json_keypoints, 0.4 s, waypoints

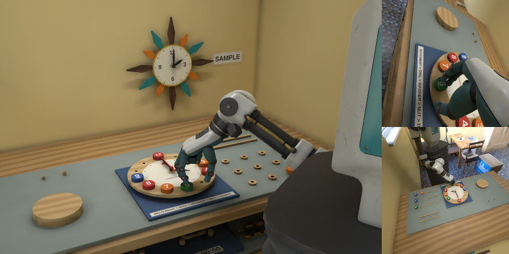R 465 -214 75, 0 0 -100, 84 54 0, 40, tips 15 20 124, 24 75 126, 6 76 126, -10 40 66, -22 39 59. Base. Camera -48 577 590, 52 -77 -37, -83 -56 0
{"arm": {"points": [464.9, -214.1, 195.2, 439.9, -230.0, 75.1, 490.7, -197.7, 75.3], "thumb": [14.8, 20.3, 124.3], "index": [23.9, 75.3, 126.3], "middle": [6.2, 75.8, 126.0], "ring": [-9.8, 40.1, 65.9], "little": [-21.5, 39.2, 59.5]}, "base": [0.0, 0.0, 0.000]}

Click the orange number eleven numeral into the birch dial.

{"arm": {"points": [464.6, -213.0, 197.1, 439.7, -228.7, 77.1, 489.3, -197.3, 77.1], "thumb": [14.9, 20.6, 124.4], "index": [23.9, 73.4, 125.3], "middle": [6.3, 73.5, 125.0], "ring": [-9.8, 40.1, 66.0], "little": [-21.4, 39.3, 59.5]}, "base": [-0.2, 0.0, 0.000]}
